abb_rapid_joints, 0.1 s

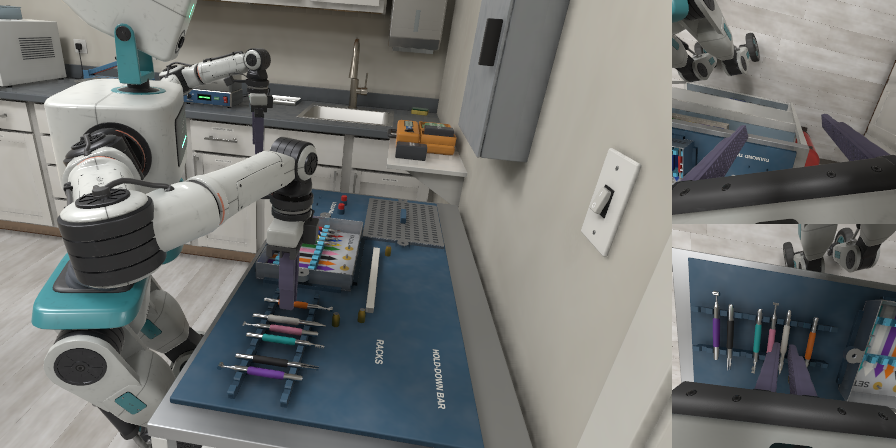R joints 111 78 -104 128 -82 92 -110, 339 -323 79, 0 1 -100, 35 94 1, 15. L joints 148 85 -126 119 105 -107 35, 329 400 160, 0 0 -100, 0 100 0, 128. Torso joints 310. Base. Camera 246 -973 533, 23 88 -42, 97 -22 7
T_ROB_R: MoveAbsJ [111.3,78.0,-103.9,127.9,-82.0,92.5,-109.9], vmax, fine, tool0;
T_ROB_R: g_MoveTo 14.9;
T_ROB_L: MoveAbsJ [148.0,84.5,-125.9,118.7,105.4,-106.8,34.9], vmax, fine, tool0;
T_ROB_L: g_MoveTo 128.0;
Set_torso [309.6];
Set_base [0.0,0.0,0.0];

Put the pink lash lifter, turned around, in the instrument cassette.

T_ROB_R: MoveAbsJ [110.3,81.9,-104.1,127.8,-84.1,93.2,-113.7], vmax, fine, tool0;
T_ROB_L: MoveAbsJ [148.0,84.5,-125.9,118.7,105.4,-106.7,34.8], vmax, fine, tool0;
